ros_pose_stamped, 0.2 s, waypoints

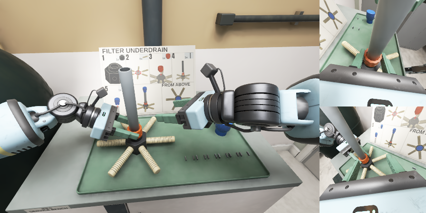R 532 -69 176, 60 66 -46, 73 -68 -3, 76. L 550 39 89, -2 -88 -47, -100 2 0, 45. Base. Head -6 37. Camera 212 -9 431, 80 -8 -60, -10 -100 0
right_pose: {position: {x: 0.5316, y: -0.0688, z: 0.1759}, orientation: {x: -0.787, y: -0.332, z: -0.471, w: 0.220}}
right_gripper: {position: 0.0760}
left_pose: {position: {x: 0.5504, y: 0.0389, z: 0.0889}, orientation: {x: 0.600, y: -0.612, z: 0.361, w: 0.368}}
left_gripper: {position: 0.0452}
base: {forward: 0.0000, left: 0.0000, turn_left: 0.000}
head: {pan: -0.099, tilt: 0.641}

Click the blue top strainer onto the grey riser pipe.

right_pose: {position: {x: 0.5453, y: -0.1199, z: 0.1583}, orientation: {x: -0.843, y: -0.286, z: -0.421, w: 0.175}}
left_pose: {position: {x: 0.5506, y: 0.0397, z: 0.0886}, orientation: {x: 0.600, y: -0.612, z: 0.361, w: 0.367}}
left_gripper: {position: 0.0427}
